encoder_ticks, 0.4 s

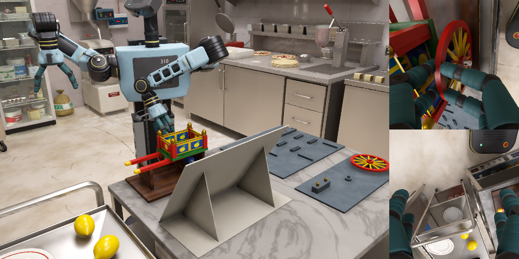R joints 44 132 -19 125 -48 97 104, 263 -395 364, 0 0 -100, 0 100 0, 112, tips 19 -66 131, 19 66 131, -19 66 131, -19 -66 131. L joints 110 -4 -110 115 -92 89 -52, 331 -9 141, 37 30 -88, -90 -14 -42, 0, tips 19 -9 120, 19 -25 133, -19 -22 132, -19 -6 119. Torso joints 716. Base. Camera 1523 -227 645, -90 25 -37, 28 96 -2
2553,3546,1829,3466,1505,3156,3234,112,19,-66,131,19,66,131,-19,66,131,-19,-66,131,3296,2002,801,3353,996,3059,1454,0,19,-9,120,19,-25,133,-19,-22,132,-19,-6,119,716,0,0,2048

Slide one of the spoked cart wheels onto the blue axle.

2553,3546,1829,3466,1505,3156,3233,112,19,-66,131,19,66,131,-19,66,131,-19,-66,131,3297,2008,798,3352,993,3057,1447,1,19,-12,118,19,-16,132,-19,-12,130,-19,-10,116,716,0,0,2048
